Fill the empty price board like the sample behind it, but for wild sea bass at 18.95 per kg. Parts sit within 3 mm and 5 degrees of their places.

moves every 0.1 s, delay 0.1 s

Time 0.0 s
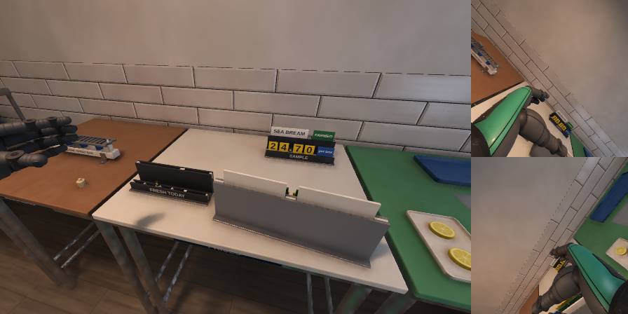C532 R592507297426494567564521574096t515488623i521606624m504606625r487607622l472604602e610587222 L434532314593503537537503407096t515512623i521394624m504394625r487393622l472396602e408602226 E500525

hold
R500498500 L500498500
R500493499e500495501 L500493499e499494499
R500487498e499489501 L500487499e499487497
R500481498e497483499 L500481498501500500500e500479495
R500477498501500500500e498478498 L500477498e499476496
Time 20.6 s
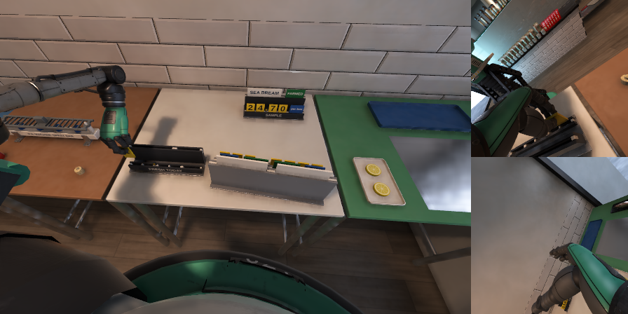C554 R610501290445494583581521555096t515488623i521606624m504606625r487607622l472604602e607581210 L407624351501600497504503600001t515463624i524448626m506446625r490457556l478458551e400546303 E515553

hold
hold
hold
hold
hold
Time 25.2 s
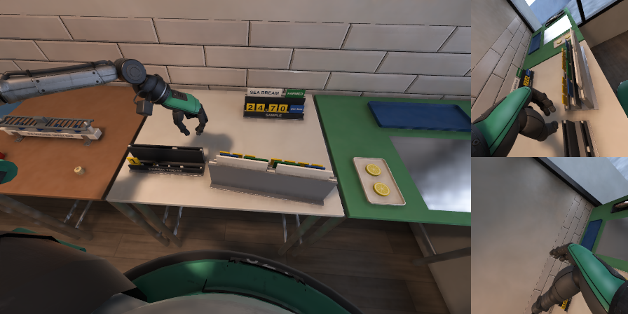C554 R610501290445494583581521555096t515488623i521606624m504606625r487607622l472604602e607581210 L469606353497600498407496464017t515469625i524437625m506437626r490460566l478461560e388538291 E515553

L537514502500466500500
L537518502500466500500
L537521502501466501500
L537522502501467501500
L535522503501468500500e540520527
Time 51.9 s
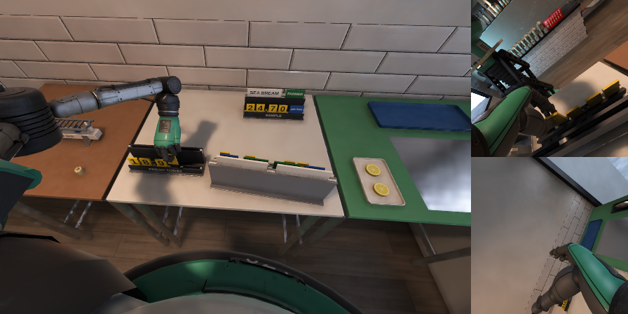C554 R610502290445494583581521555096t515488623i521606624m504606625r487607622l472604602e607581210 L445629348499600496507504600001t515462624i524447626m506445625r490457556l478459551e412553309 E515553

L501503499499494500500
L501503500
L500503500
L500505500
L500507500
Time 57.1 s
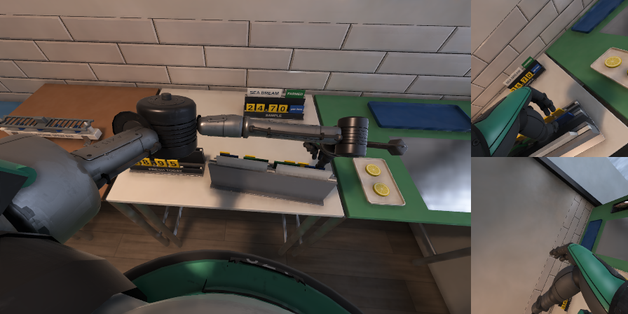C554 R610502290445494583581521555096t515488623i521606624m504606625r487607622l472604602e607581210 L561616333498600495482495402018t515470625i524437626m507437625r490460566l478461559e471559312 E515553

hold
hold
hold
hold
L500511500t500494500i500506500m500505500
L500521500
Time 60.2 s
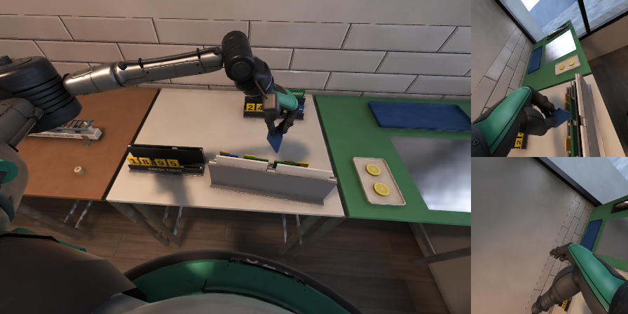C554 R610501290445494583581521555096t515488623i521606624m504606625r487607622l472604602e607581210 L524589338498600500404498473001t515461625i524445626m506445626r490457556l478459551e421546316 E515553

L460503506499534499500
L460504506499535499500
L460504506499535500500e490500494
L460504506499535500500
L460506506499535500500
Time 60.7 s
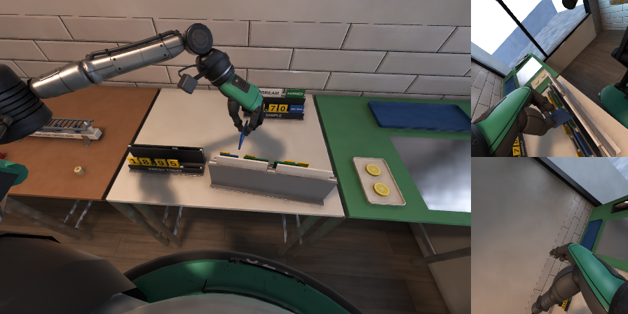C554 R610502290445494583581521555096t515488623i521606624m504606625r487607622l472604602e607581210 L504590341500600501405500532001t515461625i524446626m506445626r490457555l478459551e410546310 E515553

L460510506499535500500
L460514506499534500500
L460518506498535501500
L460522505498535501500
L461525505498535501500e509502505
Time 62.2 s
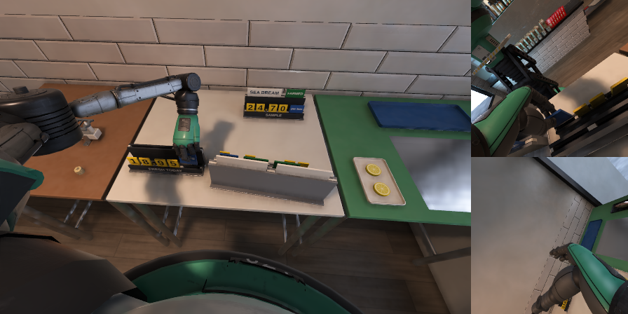C554 R610501290445494583581521555096t515488623i521606624m504606625r487607622l472604602e607581210 L460627346499600496508504600001t514461625i524446626m506445625r490457555l478458551e418556311 E515553

hold
hold
hold
hold
L500501500501498498500
L500503500501496495500
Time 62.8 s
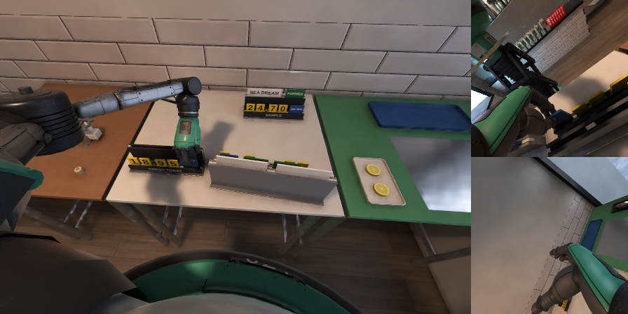C554 R610502290445494583581521555096t515488623i521606624m504606625r487607622l472604602e607581210 L460629347499600496508504600001t514461625i524446626m506445625r490457555l478458551e419556312 E515553

L500504500500496494500
L500503499500497495500
L500502500
L500503500500499499500
L501505500
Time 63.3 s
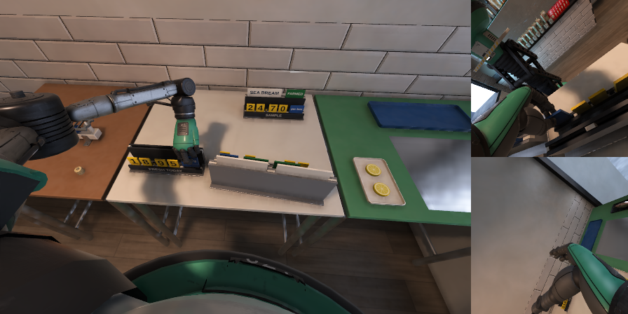C554 R610502290445494583581521555096t515488623i521606624m504606625r487607622l472604602e607581210 L460631347507600497503503600001t514461625i524446626m506445625r490457555l478458551e416557310 E515553

L500507500
L500510500
L499512499
L500511499
L500509500
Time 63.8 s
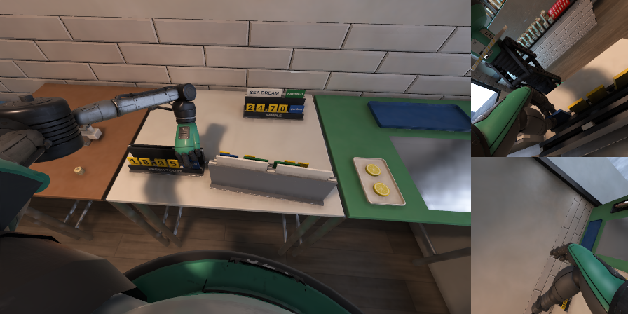C554 R610502290445494583581521555096t515488623i521606624m504606625r487607622l472604602e607581210 L460635346507600497502503600001t514461625i524446626m506445625r490457555l478458551e418559310 E515553

hold
L500502500
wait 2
L500501500t501495498i499503499m500502499
L500500500t499500500i500500501m500501500
L500498499t500501500i500499500m500499500
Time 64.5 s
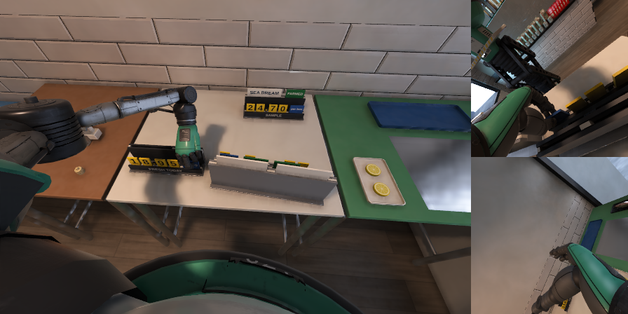C554 R610502290445494583581521555096t515488623i521606624m504606625r487607622l472604602e607581210 L460637347507600497502503600001t514462625i524446626m506445625r490457555l478458551e418560310 E515553

L500494499t500501500i500498499m500498500
L501483499500498500500t500502500i500497500m500497500
L503471499500496500500t500502500i500497500m500497500
L508466499500488500500t501507500i500493500m500494500r500502504l501502502
L513466498500480500500t501505499l500501503e485487497
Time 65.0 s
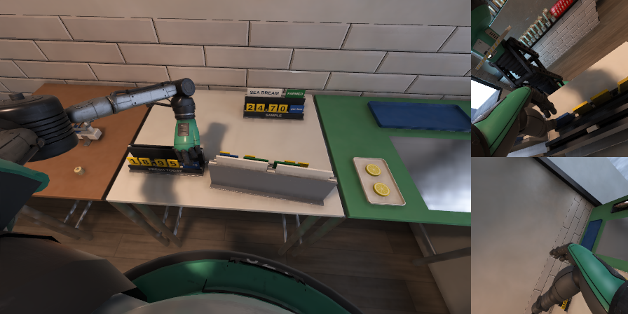C554 R610502290445494583581521555096t515488623i521606624m504606625r487607622l472604602e607581210 L461629346507600498498503600008t514465625i524443626m506441625r490457556l478458551e416557310 E515553

L517469498500473501500m500497500r500502507l501502505
L520470498500469501500r500500504l500501503
L521471497500467500500r500500502
L521471497501466500500r500500502l500500502
L522474497500466500500
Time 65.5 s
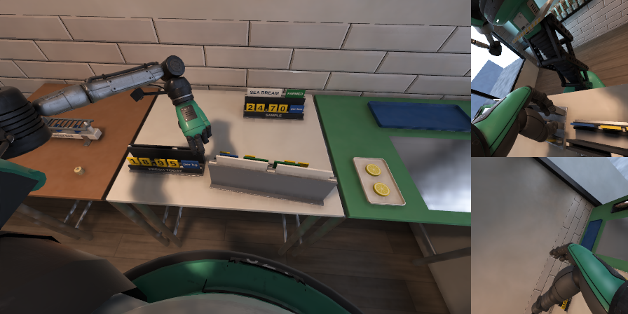C554 R610502290445494583581521555096t515488623i521606624m504606625r487607622l472604602e607581210 L470613345505600502450501587017t515469624i524437626m506437625r490459562l478460556e407552307 E515553

L522477497500466500500r500500502
L522481498500466500500r500500502l501500502e485490491
L521485498500466501500
L522489498499467500500
L522492498499467500500r500501501l500501501
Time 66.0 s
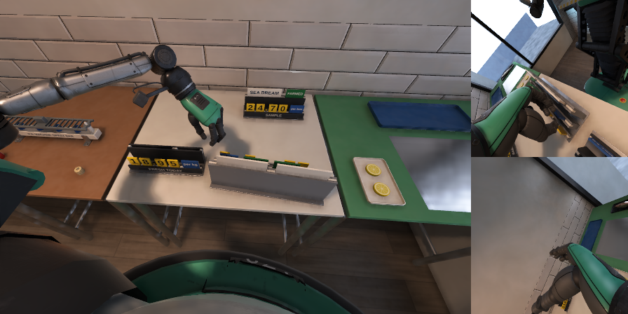C554 R610502290445494583581521555096t515488623i521606624m504606625r487607622l472604602e607581210 L481603344501600504410499544017t515469624i524437626m506437625r490459565l479460559e399548302 E515553

L522493498499466500500
L521493498499466500500
L522493498500467500500
L522494497500467500500
L522496497499466500500
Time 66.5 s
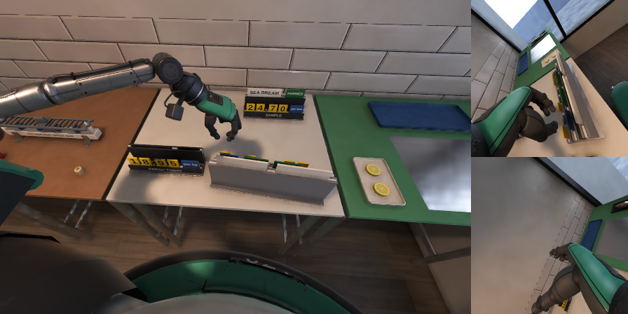C554 R610501290445494583581521555096t515488623i521606624m504606625r487607622l472604602e607581210 L492600343498600503401498487017t515469624i524437626m506437625r490460566l478461560e397546300 E515553

L522499498499466500500
L522503499499466500500
L522507499499466500500e522509515
L522511499498466500500
L522514499499466500500
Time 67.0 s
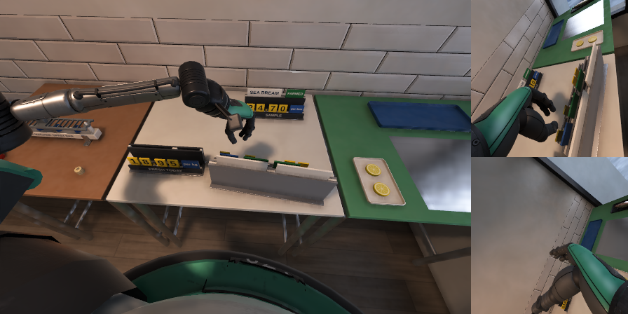C554 R610502290445494583581521555096t515488623i521606624m504606625r487607622l472604602e607581210 L503601342496600499425496434017t515469624i524437626m506437625r490460566l478461560e403549305 E515553

L521516498499466500500
L521516498499467500500
L518515498499471500500
L516514498499475500500
L510518499500483500500
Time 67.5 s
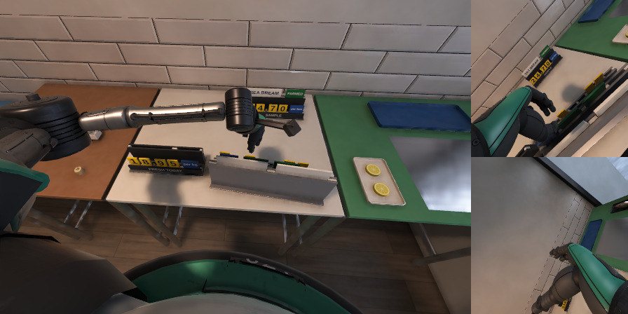C554 R610502290445494583581521555096t515488623i521606624m504606625r487607622l472604602e607581210 L513609341498600495470495405017t515469624i524437626m506437625r490460566l478461560e420559311 E515553

L506521500500490500500e513510500
L501516500e505504500
hold
hold
hold
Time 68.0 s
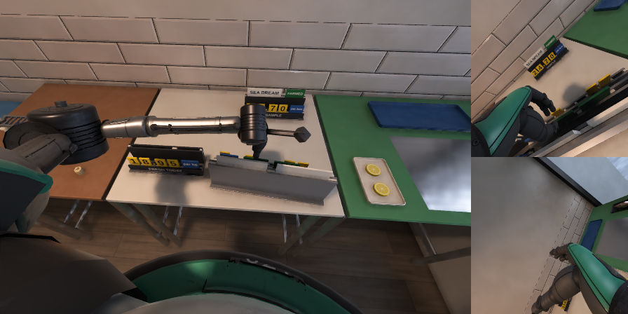C554 R610501290445494583581521555096t515488623i521606624m504606625r487607622l472604602e607581210 L516616341498600495483495402017t515469624i524437626m506437625r490460566l478461560e427563312 E515553

hold
L500511500t500499501i500504500m500502501
L500522500t500496501i500506500m500504501
L500525499t500496500i500506500m500505500
L500519500t500494500i500506500m500506500
L500510500t500494500i500506500m500506500
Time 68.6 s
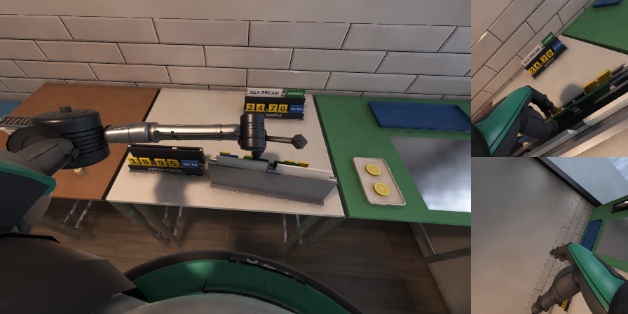C554 R610501290445494583581521555096t515488623i521606624m504606625r487607622l472604602e607581210 L516622341498600495482494402010t515466625i524442626m506441626r490460566l478461560e427565311 E515553

Lt500495500i500506500m500506500
Lt500498499i499502499m500502499
Lt501494498i499504498m500502498r500500499l500500499
Lt501490496i498505497m500503497r500500497l501500497
Lt501488496i499503498m500503498
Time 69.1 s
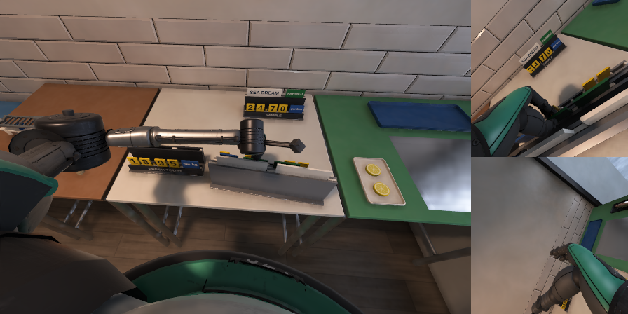C554 R610501290445494583581521555096t515488623i521606624m504606625r487607622l472604602e607581210 L516625341498600495482495402002t515464625i524448626m506447625r490460566l478461560e427566310 E515553

Lt501489496i499502498r500500497l501499497
L500492499t501490497i500502498r500500497l501499497
L500480499i500502498r500500497
L499464500500501500500e496486506
L498452501500503500500i499502498r500500497l500500498e494480508
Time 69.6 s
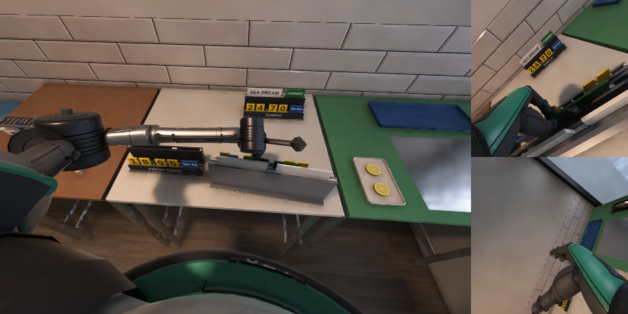C554 R610501290445494583581521555096t515488623i521606624m504606625r487607622l472604602e607581210 L516621341498600495483495402001t515464625i524448626m506447624r490460561l479460555e427566310 E515553

L494452502500509500500i500500499l500500498e487478506
L488463503500518500500e476479500
L482476505500526500500i500500499r500499498l500499498
L479485506501531499500
L477491506501533499500
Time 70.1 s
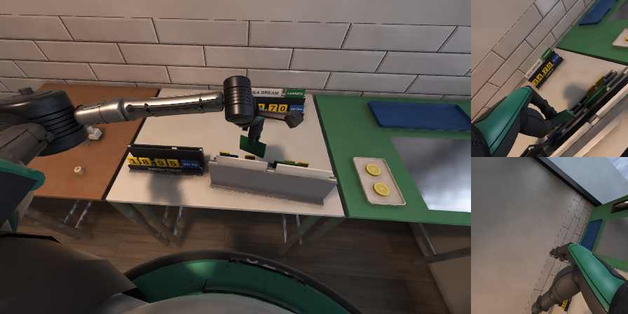C554 R610502290445494583581521555096t515488623i521606624m504606625r487607622l472604602e607581210 L512602342497600496461495408001t514464625i523449626m507446625r491460558l479460552e417556312 E515553

L477492506501534499500t503490497i500500499r499499499l500499499
L478493507501534499500
L478494507500534499500
L477496507500533500500i500500499r500498499
L477498507500533499500
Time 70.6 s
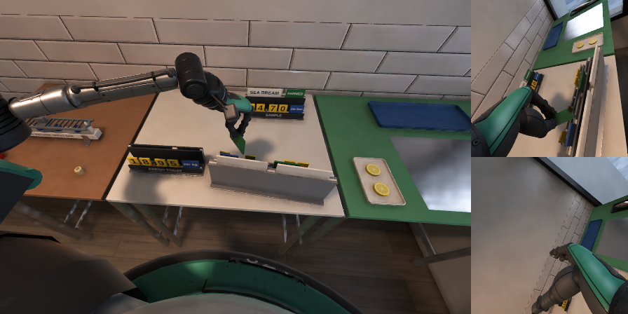C554 R610501290445494583581521555096t515488623i521606624m504606625r487607622l472604602e607581210 L501598345497600498416497445001t514464625i523449626m507446625r490459556l478459551e402548304 E515553

L477501507500534499500
L477503507500535499500
L478503506500535499500
L478503506500534499500e507501506
L478503506500534500500
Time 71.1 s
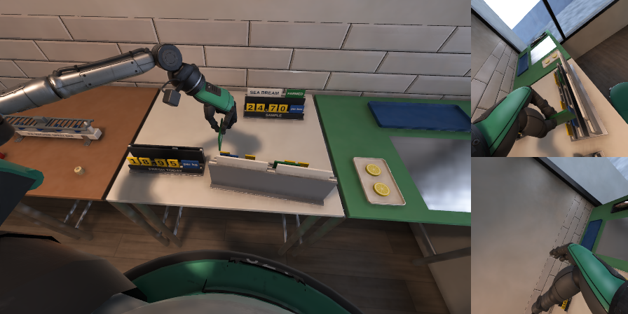C554 R610501290445494583581521555096t515488623i521606624m504606625r487607622l472604602e607581210 L489598349499600500400499501001t514464624i523449626m507446625r490457556l478459550e399547302 E515553

L478503507500534500500
L478504506500535500500
L478505507500534500500
L478507507499534500500
L478510506499534500500
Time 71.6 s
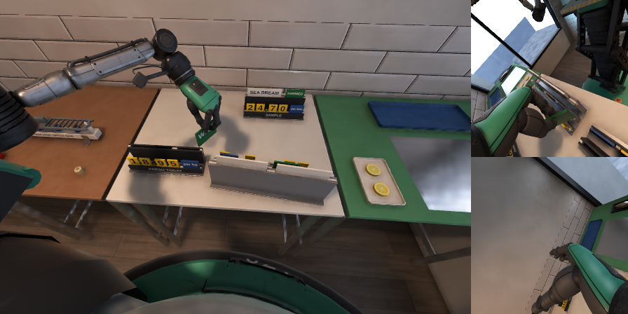C554 R610501290445494583581521555096t515488623i521606624m504606625r487607622l472604602e607581210 L478600352500600500418500557001t514464624i523449626m507446625r490457556l478459550e406549307 E515553

L478512506499534500500e522500513
L477513507500534501500e522498513
L477514507500534501500
L478515507500534501500
L480514506500532501500
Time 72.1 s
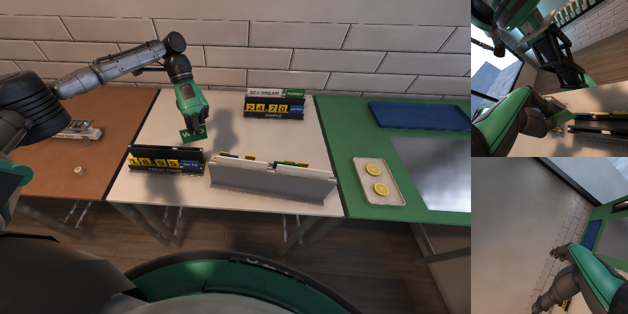C554 R610502290445494583581521555096t515488623i521606624m504606625r487607622l472604602e607581210 L466606355501600497464503593001t514464624i523449626m507446625r490457556l478459550e416550313 E515553

L482512505500528502500e514495508
L486514504500521502500e510493506
L491520503500514501500
L495519501500507500500
L498511501
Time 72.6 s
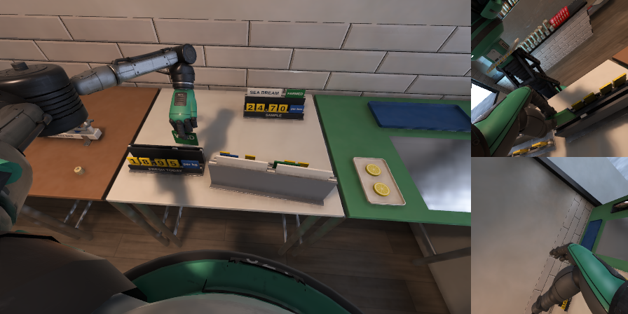C554 R610502290445494583581521555096t515488623i521606624m504606625r487607622l472604602e607581210 L458614358500600496505504600001t514464624i523449626m507446625r490457556l478459550e423549316 E515553

hold
hold
hold
hold
L500500500501496501500
L501500500501493501500
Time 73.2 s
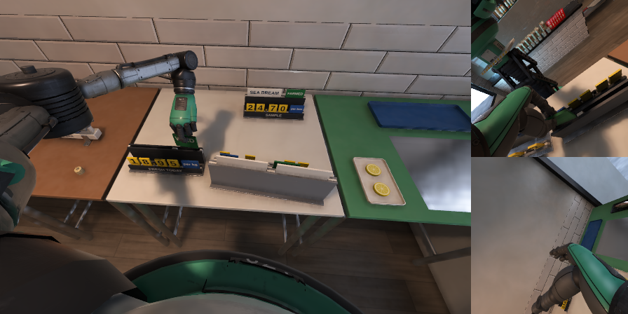C554 R610501290445494583581521555096t515488623i521606624m504606625r487607622l472604602e607581210 L458617358499600496507504600001t514464624i523449626m507446625r490457556l478459550e424550316 E515553

L501500500501492500500
L501499500501493500500
L500499500501495500500
hold
hold
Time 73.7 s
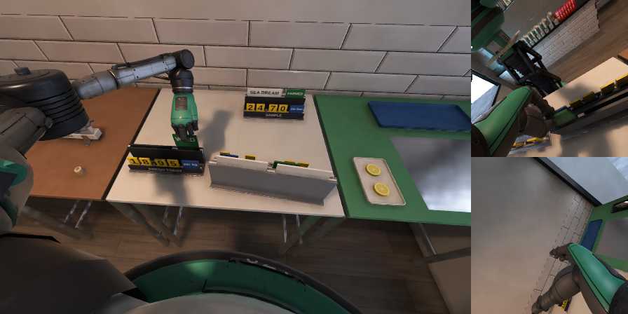C554 R610501290445494583581521555096t515488623i521606624m504606625r487607622l472604602e607581210 L458617358499600498496502600001t514464624i523449626m507446625r490457556l478459550e422550315 E515553

hold
Lt504490497i500500499m499503499
hold
hold
L500503498
L501506498
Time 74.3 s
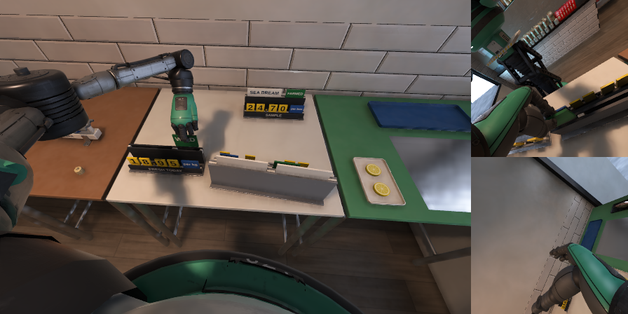C554 R610501290445494583581521555096t515488623i521606624m504606625r487607622l472604602e607581210 L458617358499600498496502600001t515464624i524449626m506446625r490457556l478459550e422550315 E515553

L500509498
L500510499
L500512500
L500512500
L500511500
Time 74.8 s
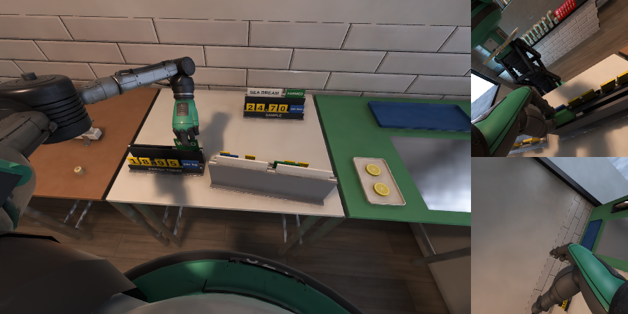C554 R610501290445494583581521555096t515488623i521606624m504606625r487607622l472604602e607581210 L458622357499600498496502600001t515464624i524449626m506446625r490457556l478459550e423552315 E515553

L500509500
L500505500
hold
hold
hold
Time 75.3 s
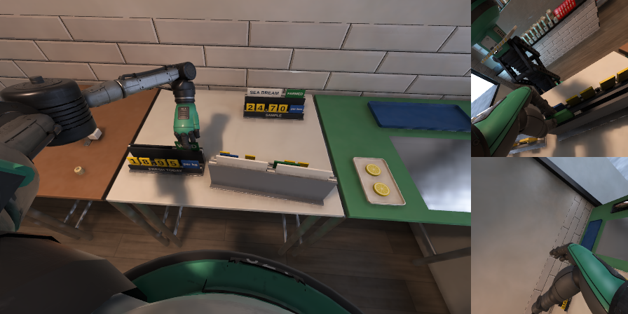C554 R610501290445494583581521555096t515488623i521606624m504606625r487607622l472604602e607581210 L458625357499600498496502600001t515463624i524449626m506446625r490457556l478459550e424553315 E515553

Lt502492498m500502499
L500500500t501497499m500501499
L500498499t500501500i500499500m500499500
L500494498t500501500i500498501
L501482498500498500500t500501500i500496501m500498500
L503471498500495500500t501502500m500497500
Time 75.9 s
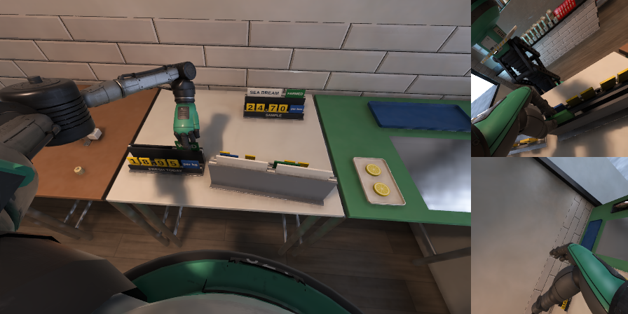C554 R610502290445494583581521555096t515488623i521606624m504606625r487607622l472604602e607581210 L458624357499600498496502600004t514466625i523449626m506446625r490457556l478459550e423553315 E515553

L507472496500486500500t501505499i501490501m500494500r500501501l500501501e487488499
L511482493499477500500t500506499i500492499m500493500r500501502l500501503
L515489491499470500500t500503500i500490500r500502506l500502506
L518493489500467499500t500499500i501490499r500501504
L519492490500465499500i501495499
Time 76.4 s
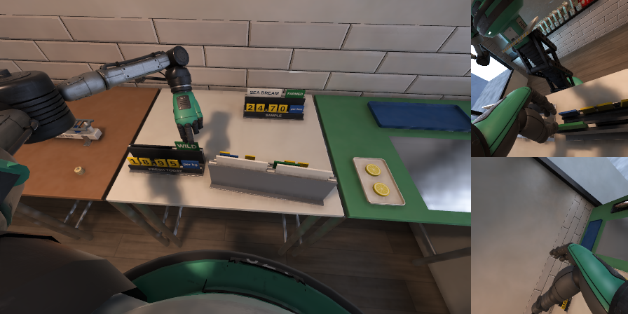C554 R610502290445494583581521555096t515488623i521606624m504606625r487607622l472604602e607581210 L463614354499600498467502595016t515471624i523442626m506438625r490459558l478460553e416550313 E515553

L518492489500465499500r500502503l501500502
L518492489500465499500r500502503
L519493489500465498500r500501503l501500502e472494481
L519493489500464498500r500500502l500500502
L519493489501464499500
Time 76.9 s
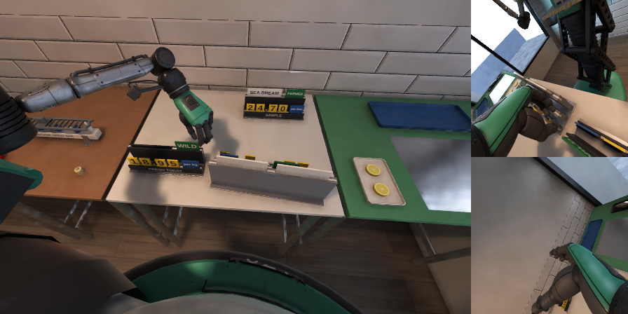C554 R610502290445494583581521555096t515488623i521606624m504606625r487607622l472604602e607581210 L472610349500600498419502559017t515469624i524437625m506437625r490461564l479461558e403549305 E515553

L519493489501465499500r500499501
L519493489500465499500r500499501
L518493489500465499500
L519493489500465499500
L519493489500465499500
